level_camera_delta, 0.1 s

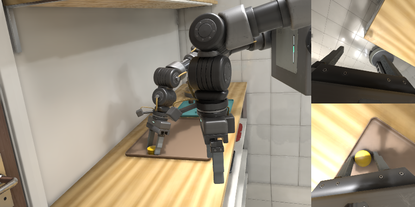R -57 482 1086, -30 94 -15, -45 0 89, 59. L 101 322 610, 0 100 0, 5 0 100, 110. Base. Camera 504, -3 27 96, 100 10 0

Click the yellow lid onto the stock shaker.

R500500500 L500500500 B500500500
